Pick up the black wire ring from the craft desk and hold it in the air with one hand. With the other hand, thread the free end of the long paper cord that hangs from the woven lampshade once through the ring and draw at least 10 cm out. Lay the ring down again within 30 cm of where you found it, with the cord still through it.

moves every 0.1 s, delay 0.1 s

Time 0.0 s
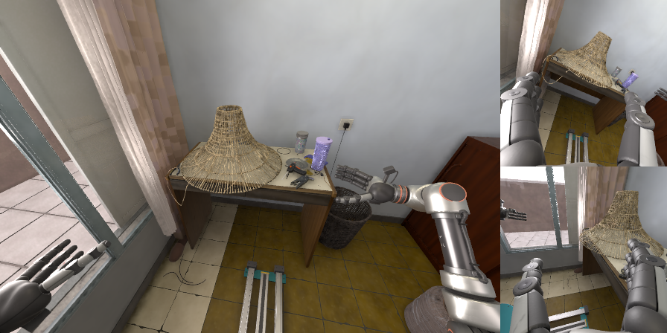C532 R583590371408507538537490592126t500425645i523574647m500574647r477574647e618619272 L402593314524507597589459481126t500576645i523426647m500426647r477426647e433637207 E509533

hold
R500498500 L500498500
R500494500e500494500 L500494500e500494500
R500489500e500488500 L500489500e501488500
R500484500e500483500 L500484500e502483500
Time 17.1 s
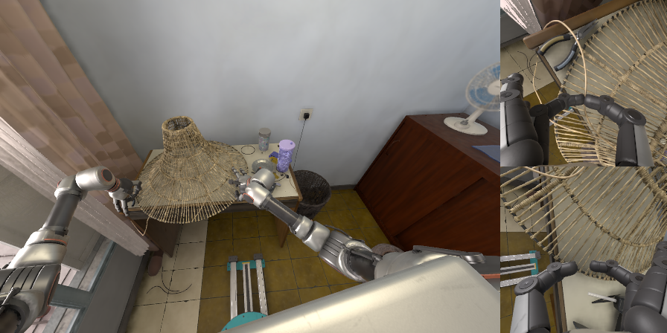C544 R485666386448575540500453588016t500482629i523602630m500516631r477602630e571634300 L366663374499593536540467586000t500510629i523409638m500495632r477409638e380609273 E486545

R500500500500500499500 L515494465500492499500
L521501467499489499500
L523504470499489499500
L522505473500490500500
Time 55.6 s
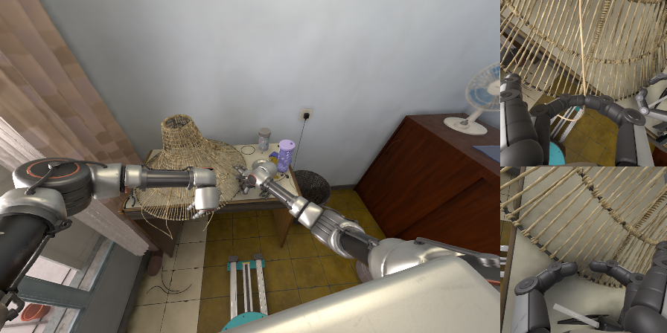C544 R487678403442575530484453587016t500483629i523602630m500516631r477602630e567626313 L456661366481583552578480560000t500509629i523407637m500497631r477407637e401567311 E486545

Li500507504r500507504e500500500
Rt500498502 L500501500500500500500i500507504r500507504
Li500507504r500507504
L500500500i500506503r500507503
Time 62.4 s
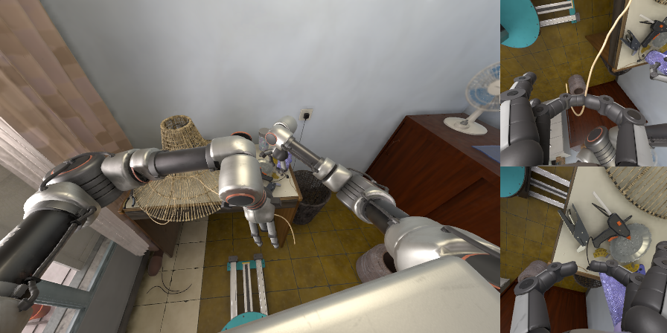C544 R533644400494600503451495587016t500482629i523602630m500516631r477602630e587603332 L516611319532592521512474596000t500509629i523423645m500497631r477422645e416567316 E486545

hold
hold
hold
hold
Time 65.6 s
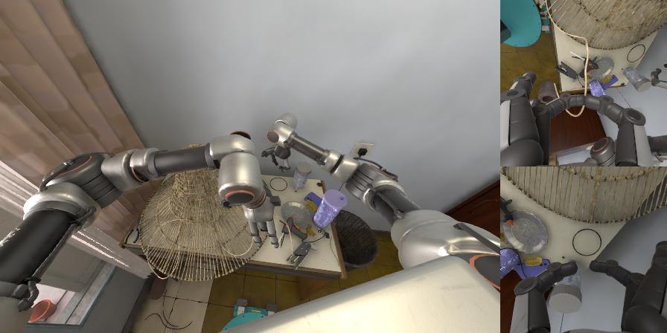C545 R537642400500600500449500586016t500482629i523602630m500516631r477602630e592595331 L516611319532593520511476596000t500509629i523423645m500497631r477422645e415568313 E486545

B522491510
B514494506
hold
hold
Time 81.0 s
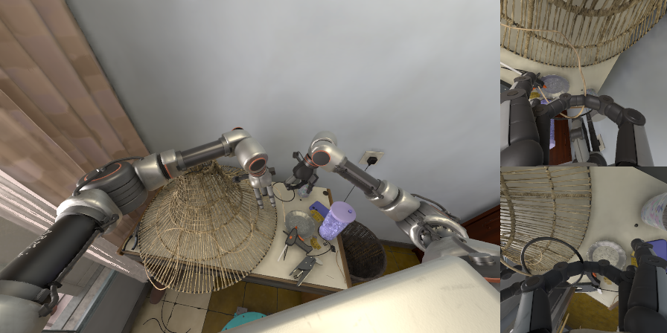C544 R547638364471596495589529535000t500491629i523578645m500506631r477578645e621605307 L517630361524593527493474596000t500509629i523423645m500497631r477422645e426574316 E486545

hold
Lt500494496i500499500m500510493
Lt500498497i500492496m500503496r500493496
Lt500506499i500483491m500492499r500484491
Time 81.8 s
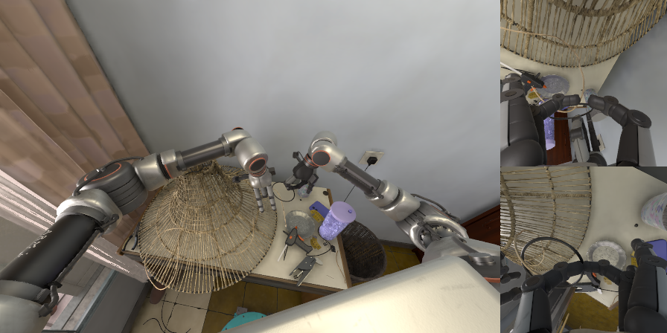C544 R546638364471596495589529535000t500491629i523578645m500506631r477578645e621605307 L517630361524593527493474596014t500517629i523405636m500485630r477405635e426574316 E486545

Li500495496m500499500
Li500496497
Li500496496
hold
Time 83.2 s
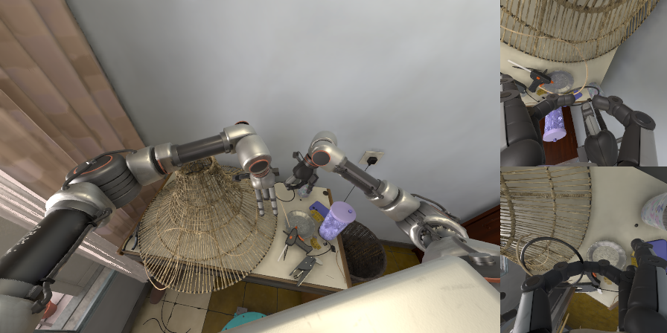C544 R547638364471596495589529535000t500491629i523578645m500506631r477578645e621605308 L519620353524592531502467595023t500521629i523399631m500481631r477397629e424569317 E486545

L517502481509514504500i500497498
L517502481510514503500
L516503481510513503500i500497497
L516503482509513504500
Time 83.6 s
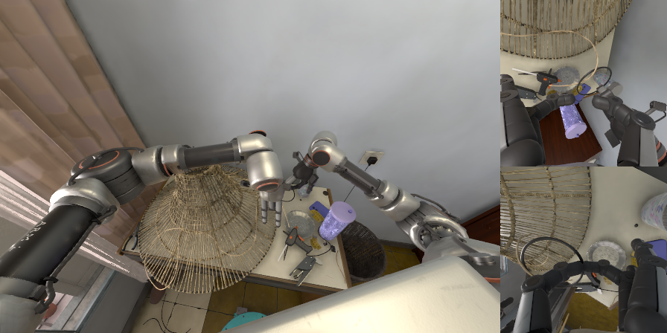C544 R546638364471596494589529535000t500491629i523578645m500506631r477578645e621605307 L526620344527588539523454586023t500521629i523399631m500481631r477397629e428566318 E486545

L516503483509513504500i500499499
L514503485508511503500
L511503487506509502500
L508502490505507502500
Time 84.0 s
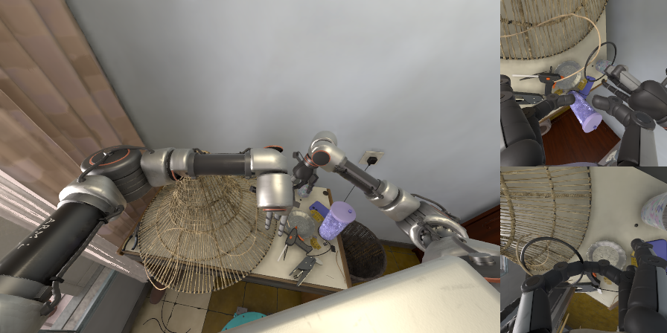C544 R546638364471596495589529535000t500491629i523578645m500506631r477578645e621605308 L533621337530584545539446574023t500521629i523397629m500481631r477397629e433564319 E486545

hold
L501500499
hold
hold
L501505500501504503500t500498500m500502500
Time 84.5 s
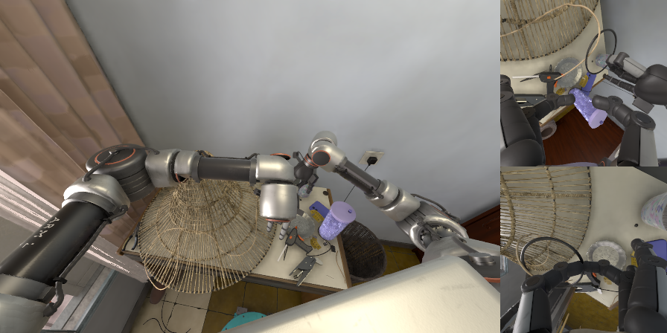C544 R546638364471596495589529535000t500491629i523578645m500506631r477578645e621605308 L535622334532582548546443568023t500521629i523397629m500481631r477397629e435564319 E486545

L501510500502507506500t500497499i500501501m500504499r500501501
L501513500503509509500t500498500i500500501m500502500r500501500
L501515500504511510500t500497499i500501501m500504498r500501501
L502516501504511511500t500499500i500500499m500500501r500499499
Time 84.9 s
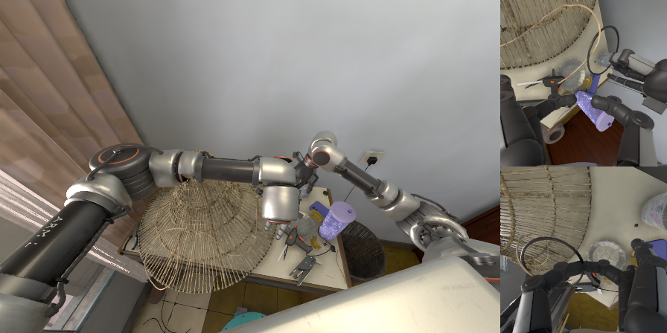C544 R547638364471596495589529535000t500491629i523578645m500506631r477578645e621605307 L536626334529583547557445561019t500519629i523397629m500483630r477398630e438563319 E486545

L501516501504511511500r500497497
L501516500504511511500i500497497m500499501r500498498
L501516500503511511500i500498498r500498498
L502516500503511511500r500497497
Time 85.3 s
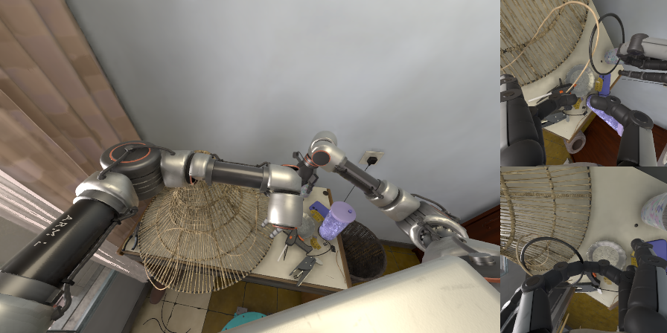C544 R546638364471596495589529535000t500491629i523578645m500506631r477578645e621605307 L536633334523584548575453547017t500518629i523401632m500483631r477399631e443562319 E486545

L501517500504511511500
L501517500504512511500
L501516500504511511500i500497498
L502518502503509510500e514508497
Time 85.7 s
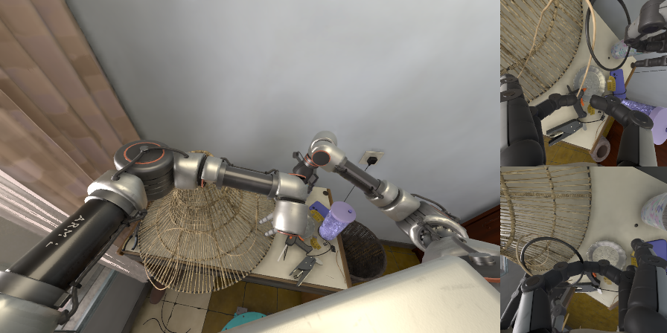C544 R546638364471596495589529535000t500491629i523578645m500506631r477578645e621605307 L536640335518585549589464530017t500518629i523402633m500483631r477399631e449561318 E486545

L502520505502507508500i500496496e506517497
L502518507501505504500e504517497
L502515508
L501509505
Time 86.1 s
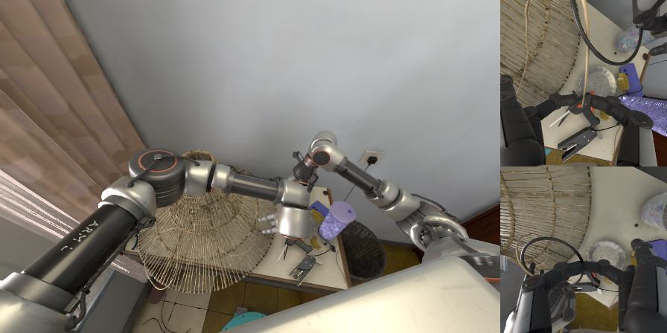C544 R546637364471596495589529535000t500491629i523578645m500506631r477578645e621605308 L537648336513585551595474518017t500518629i523399630m500483631r477399631e453566317 E486545

hold
hold
hold
Rt500516487m500475478 L500498500t500497500m500503500r500498498
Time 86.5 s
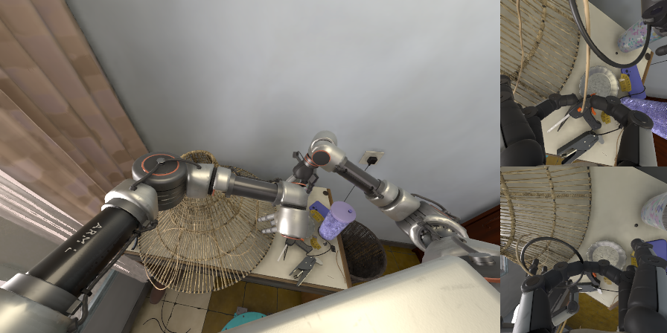C544 R546638364471596495589529535000t500491629i523578645m500506631r477578645e621605308 L538651338514585551595474518017t500518629i523398629m500483631r477399631e454568317 E486545

Rt500513490i500499500m500479483r500499500 L500496499t500495500m500505500
Rt500511492m500481486 Lm500505500
Rt500510493m500484488 Lt500496500m500505500
Rt500509494m500485490 Lt500497500m500505500
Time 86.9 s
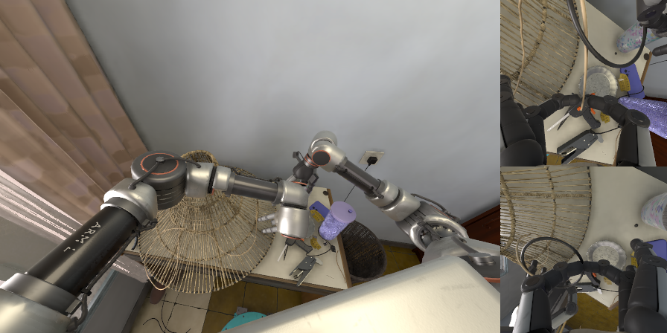C544 R546638364471596495589529535000t500490629i523577645m500506631r477577645e621605308 L538649337514585551595474518009t500514629i523398629m500488631r477400632e453567317 E486545

Rt500508495i500501500m500486491r500501500 Lt500497500m500505500
Rm500487491 Lt500496500m500505500
Rt500507495m500488492 Lt500496500m500505500
Lt500496500m500505500
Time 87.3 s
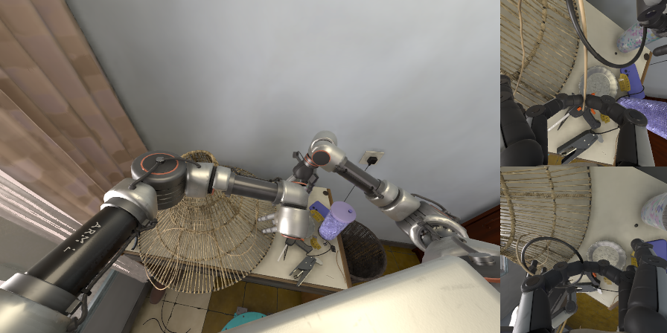C544 R547638364471596495589529535000t500490629i523578645m500506631r477578645e621605307 L538649337514585551595474518000t500511629i523398629m500493631r477400632e453567317 E486545

Rm500489492 L500500499500499499500t500495499m500506499
R501500502 L502500497498497496500t500495499m500506499
R501500504t500506496m500489493 L504500495496494493500t500498498m500504497
R500500505 L506500494495492489500t500496497i500503503m500508495r500499499
R500500505 L507500492494491487500t500493495i500505504m500511492r500502502
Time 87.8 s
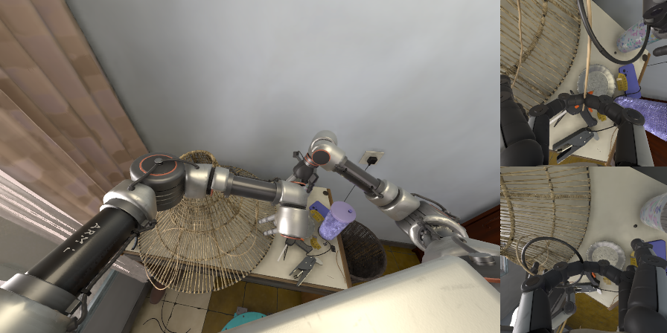C544 R547638364471596495589529535000t500490629i523578645m500506631r477578645e621605308 L539650336516586549592470524000t500509630i523398629m500495632r477400632e452569317 E486545

R501499505m500490493 L507500491493490487500t500492495i500506505m500512492r500506504
R501500505 L507500492493490487500i500506505r500507505
R501500505 L507500493494491488500i500506505r500506505
R501500505 L506500494495493490500i500507505r500507504
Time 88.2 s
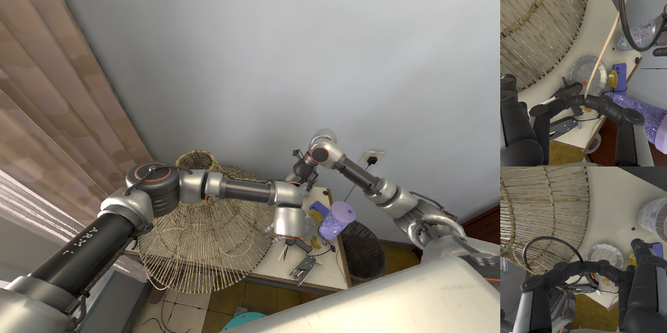C544 R547637367471596495589529535000t500490629i523578645m500506631r477578645e620605309 L542649332526586543580456540000t500508629i523403634m500496631r477406636e448575316 E486545

L504500496497496494500i500507505r500507504
Li500507504r500506504
Li500507504r500507504
Li500507504r500507504
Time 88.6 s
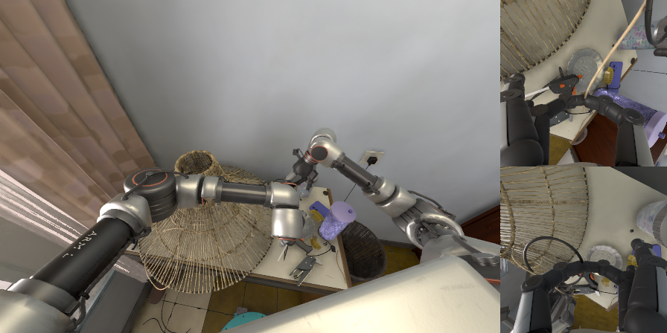C544 R547638368471596494589529535000t500490629i523578645m500506631r477578645e620605310 L544650331531586541572451548000t500508629i523411639m500496631r477413641e445579315 E486545

R500500501501499499500 Li500507504r500504502
R498500503502495499500 L500500500500500499500i500506503r500503501
R497500506503491498500 L501500501500499498500
R496500508504487497500 L501500501499498497500r500502501
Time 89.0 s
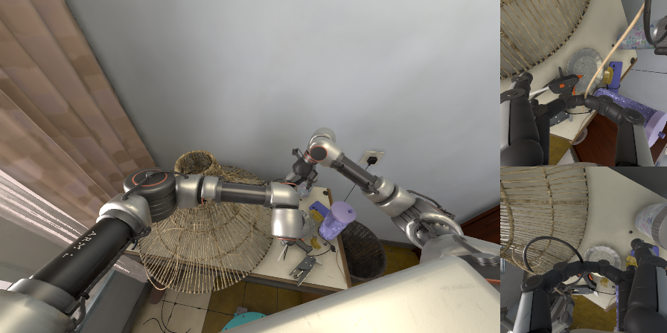C544 R547638369472596495588528539000t500490629i523578645m500506631r477578645e619605310 L544649331532585541572450548000t500508629i523419644m500496631r477419644e445579315 E486545

R495499509505485497500 L502500501499498497500i500502501r500502501
R495499510505484497500 L503500501499498497500
R495500510505484496500 L503501501498498497500
R495500510505484496500 L503501502498498497500
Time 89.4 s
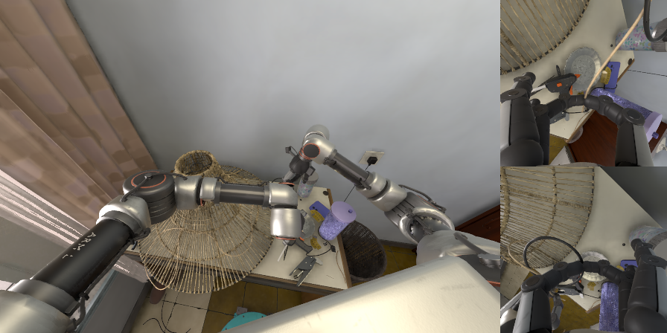C544 R546637372477597496580522556000t500490629i523578645m500506631r477578645e615604315 L545649331534585541569448550000t500508629i523421645m500496631r477421645e444580315 E486545

R495500509505484497500 L503500502498497496500
R495500509506484497500 L504500502498497496500
R496501509506484497500 L504500503498497496500
R496501510505484497500 L505500503498497496500
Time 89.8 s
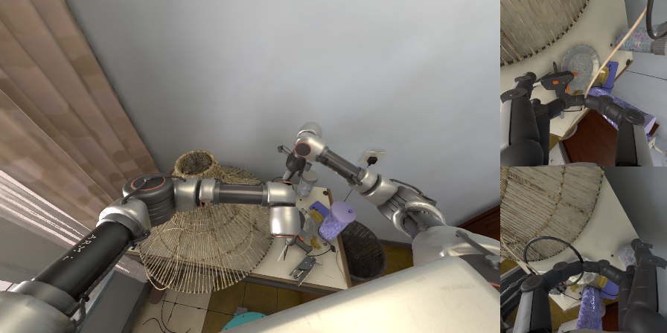C544 R544638376483599498565513575000t500490629i523578645m500506631r477578645e612602319 L546650332537584540564446555000t500508629i523422645m500496631r477422645e444582314 E486545

R496502510505483496500 L505500503498497496500
R496503511505483496500 L505500505499497496500
R496506510505484497500 L506501506499497496500
R497508510505484498500 L508501507498497496500
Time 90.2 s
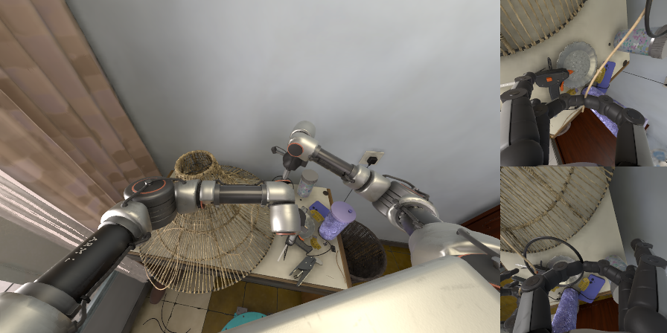C544 R542638381488599503544503590000t500490629i523578645m500506631r477578645e609601322 L548650333540583539558444559000t500508629i523422645m500496631r477422645e444584313 E486545

R498511511505484498500 L509500509498497496500
R499515512505484498500 L509501510498498496500
R500519512505483498500 L509501510499498497500
R501522512505483498500 L508501510499498498500
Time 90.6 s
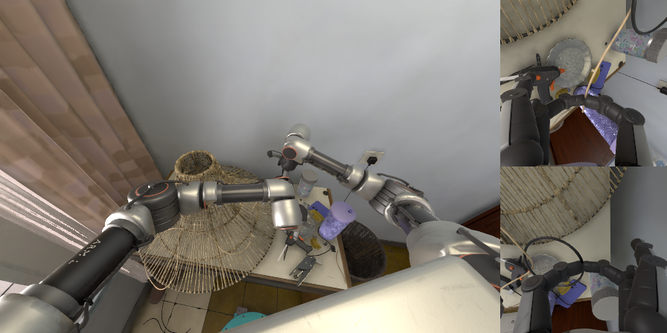C544 R541644386491599508517494598000t500490629i523578645m500506631r477578645e607601324 L552650337543582538552443564000t500508629i523422645m500496631r477422645e445587312 E486545

R501523512505484498500 L508501510499499498500
R501523513504484498500 L507501509499499498500
R501523513504483498500 L507500508500499498500
R501524512505483499500 L506500508500499498500
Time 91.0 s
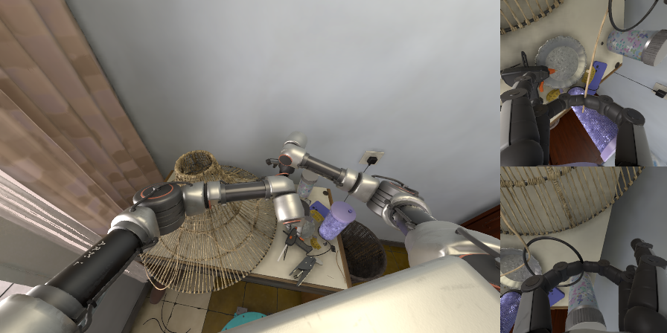C544 R541654392492599512491487599000t500490629i523578645m500506631r477578645e605602324 L556651342545581538549442566000t500508629i523422645m500496631r477422645e448588312 E486545

R501523512505484499500 L505501508499498498500
R501522512505485498500 L506501507
R501520511504486498500 L506500506500499499500
R501516509503488499500 L504500505500499499500
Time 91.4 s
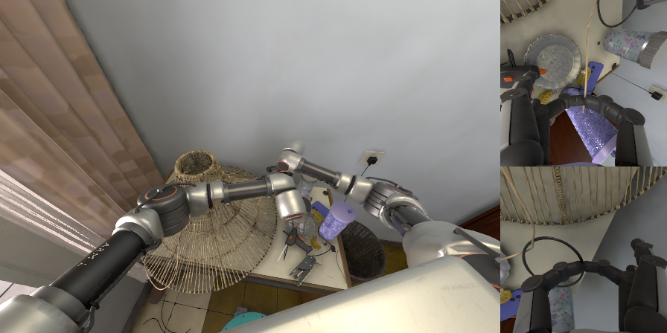C544 R541664398491598516466481592000t500490629i523578645m500506631r477578645e603603324 L559651345546580538546442567000t500508629i523422645m500496631r477422645e451588311 E486545

R500512507503491499500 L503501504
R500507504502495500500 L502501503500500499500
hold
hold
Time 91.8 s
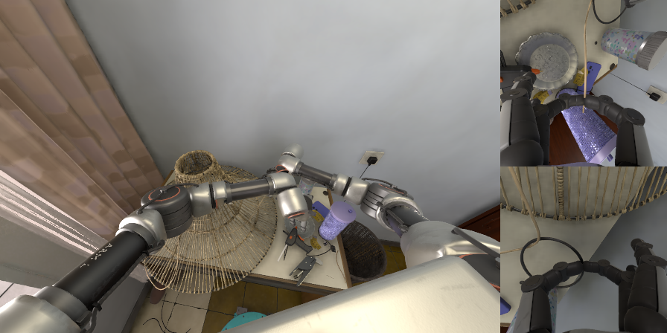C544 R541670401490598519453479586000t500490629i523578645m500506631r477578645e602604324 L560651347547580538545441568000t500508629i523422645m500496631r477422645e452589310 E486545

hold
R501504498499500499500 L501501503499498500500
R501509497498500499500 L502502506499497500500
R501513496498500498500 L502503508499496499500
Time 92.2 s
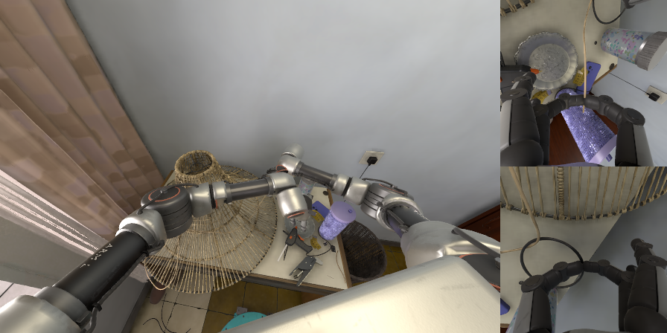C544 R542670401490598518453479586000t500490629i523578645m500506631r477578645e602604324 L561651348547580538544442569000t500508629i523422645m500496631r477422645e453589310 E486545

R502515495498500498500 L503504509499496499500
R501515493497500498500e498501500 L502506509499497500500
R501514491 L502507507500498500500
R501511491499500499500 L501507506
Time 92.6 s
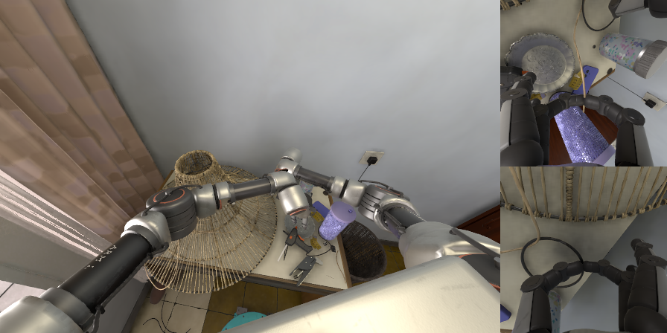C544 R543676398492599514453484587000t500490629i523578645m500506631r477578645e600605324 L562653351545580539540443572000t500508629i523422645m500496631r477422645e456590309 E486545

R501510491499500499500 L501507504
R501508493 L501506503
R500506494499500500500 L501505503
R500503497 L501503502
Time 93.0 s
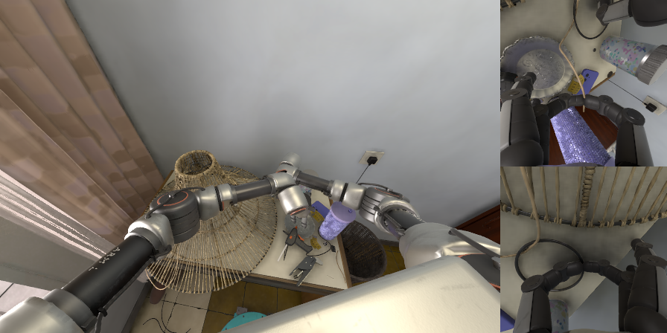C544 R543681395494599513453486587000t500490629i523578645m500506631r477578645e601607323 L562656353545580540539442572000t500508629i523422645m500496631r477422645e458591308 E486545

L500501501
R500500500
hold
Rt500505497m500492495
Rt500502499m500497498 Lt500499498i500494497m500503496r500494497
Rt500499500m500501500 Lt500511499i500486492m500489499r500486492
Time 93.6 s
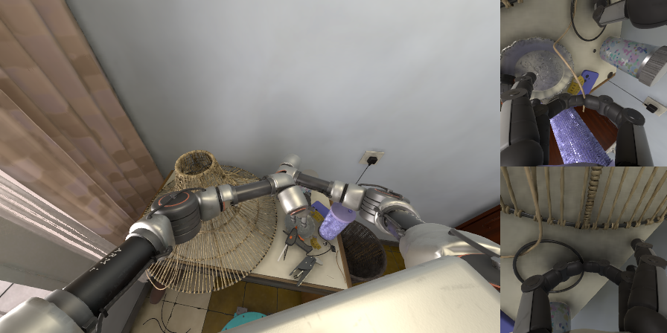C544 R543682394494599512453486587000t500490629i523578645m500506631r477578645e601607322 L562657354545580540539442572000t500508629i523422645m500496631r477422645e458591308 E486545

Rt500498500 Lt500518500i500478485m500479500r500477485
Rt500497500m500502500 Lt500519501i500482487m500478500
Rt500496500i500506497m500506500r500506497 Li500487490r500488491
Rt500491500i500514492m500511500r500514492 Lt500507500m500494500
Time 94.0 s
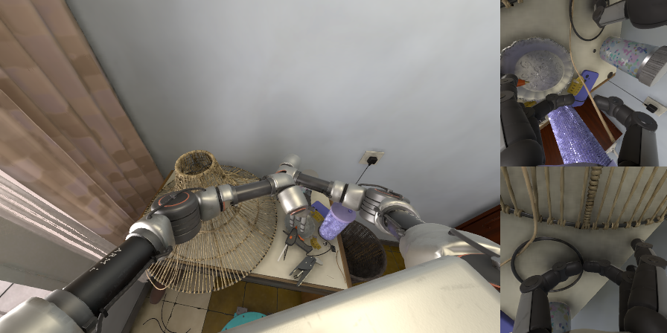C544 R543682394494599512453486587001t500488629i523578645m500507631r477578645e601607322 L562657354545580540539442572029t500524629i523402632m500477630r477401632e458591308 E486545

Rt500486500i500517490m500515500r500517490 Li500498499r500498498
Rt500486500i500513491m500515500r500513491 Lt500501500i500499499
Ri500511492r500511492
Ri500509493r500509493
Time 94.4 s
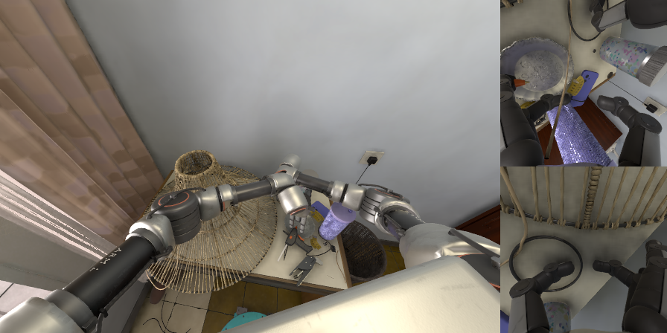C544 R543682394494599512453486587029t500476629i523594636m500522631r477594636e601607322 L562657354545580540539442572037t500528629i523398629m500474630r477398630e458591308 E486545

Ri500506496r500506496
Rt500499500i500504497r500504497
hold
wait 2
R500499500 L499498499
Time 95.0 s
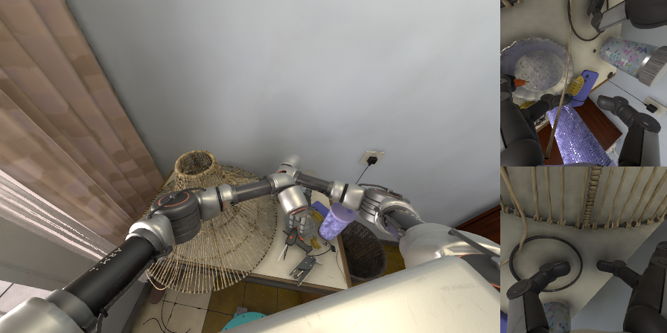C544 R543682394494599512453486587036t500472629i523603629m500526631r477603629e601607322 L562657354545580540539442572037t500528629i523398629m500474630r477397629e458591308 E486545

R500491501 L496491491
R500481502 L492482483
R500474501 L487474478
R501470501 L483469475e476483511
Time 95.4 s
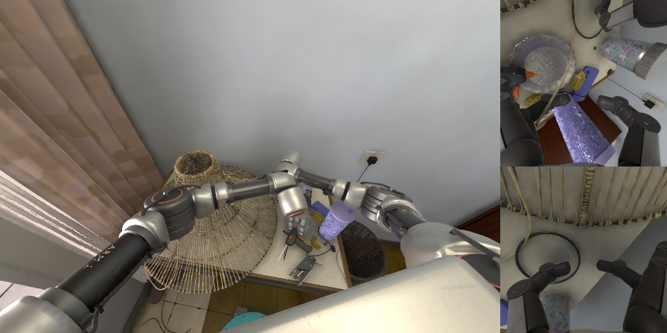C544 R543676394493599512453486587036t500472629i523603629m500526631r477603629e602606323 L560651349545580540539442572037t500528629i523398629m500474630r477397629e454590310 E486545

R502467500 L481466476e475482510
R501466498 L479465478e475484508
R501467497 L478465479e476482508
R501470497 L479466479e478482507
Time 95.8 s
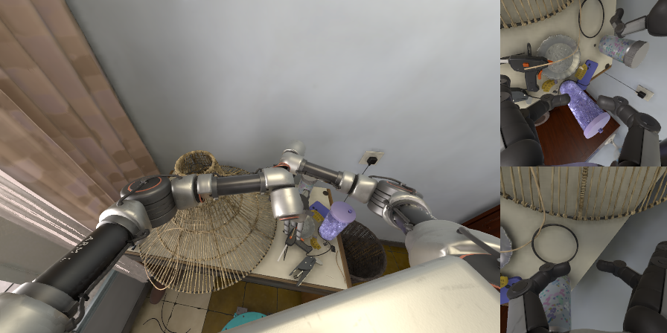C544 R543662394494599513453486587036t500472629i523603629m500526631r477603629e606601324 L551636339545580540538442572037t500528629i523398629m500474630r477397629e443583314 E486545

R501472498 L481468481
R501476498 L483471483
R500480497 L485477486
R501484499 L489482489
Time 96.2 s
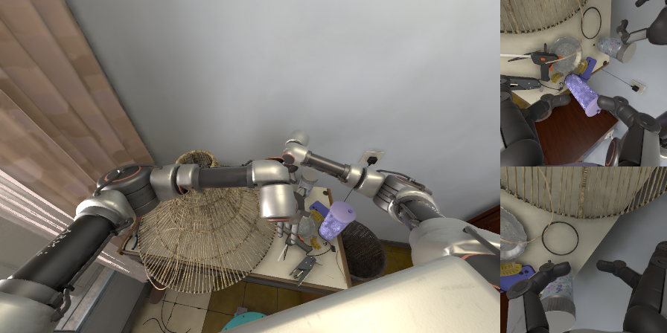C544 R544650393494599513453486587036t500472629i523603629m500526631r477603629e609597325 L543623331545580540539442572037t500528629i523398629m500474630r477397629e434576316 E486545

R500491500 L494490494
hold
L500499500
hold
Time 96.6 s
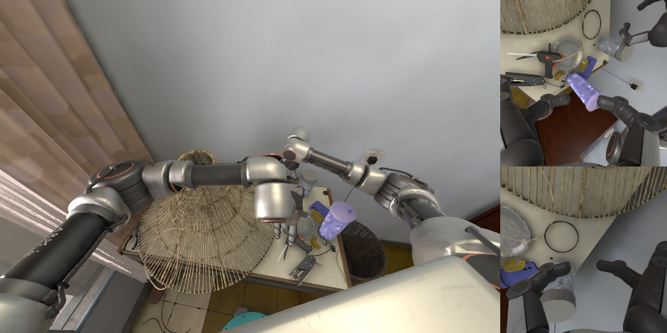C544 R544647392494599512453486587036t500472629i523603629m500526631r477603629e609595326 L540619328545580540539442572037t500528629i523398629m500474630r477397629e431574317 E486545

L500500500
hold
hold
hold
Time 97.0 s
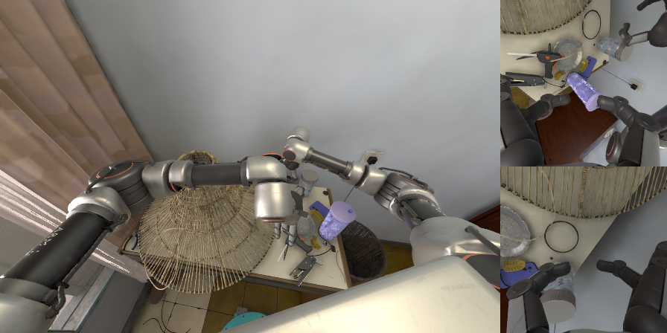C544 R544647392494599512453486587036t500472629i523603629m500526631r477603629e609595326 L540619328545580540539442572037t500528629i523398629m500474630r477397629e431573317 E486545

hold
hold
hold
hold
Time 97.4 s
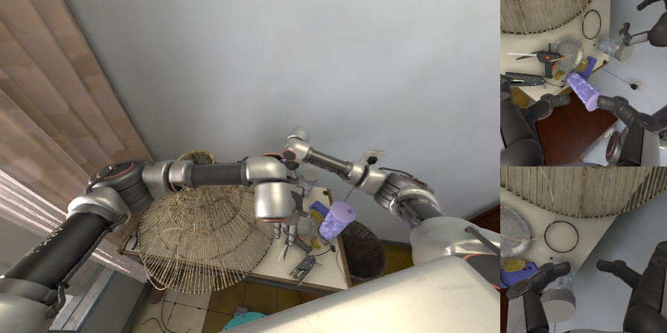C544 R544647392494599512453486587036t500472629i523603629m500526631r477603629e609595326 L540619328545580540539442572037t500528629i523398629m500474630r477397629e431573317 E486545

hold
hold
hold
hold
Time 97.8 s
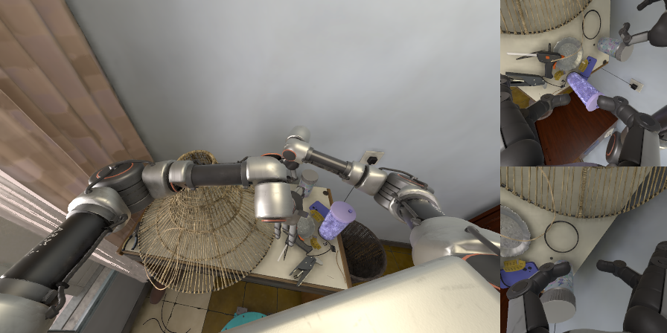C544 R544647392494599512453486587036t500472629i523603629m500526631r477603629e609595326 L540619328545580540539442572037t500528629i523398629m500474630r477397629e431573317 E486545

hold
hold
hold
hold
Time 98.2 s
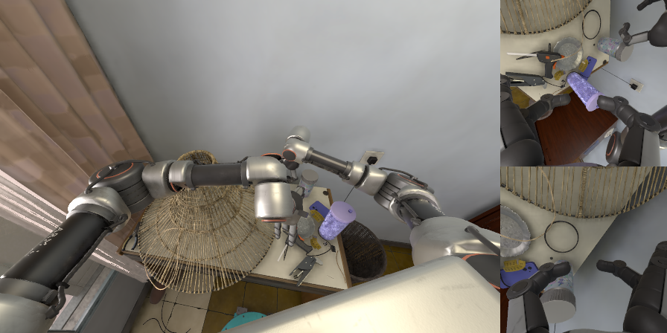C544 R544647392494599512453486587036t500472629i523603629m500526631r477603629e609595326 L540619328545580540539442572037t500528629i523398629m500474630r477397629e431573317 E486545

done
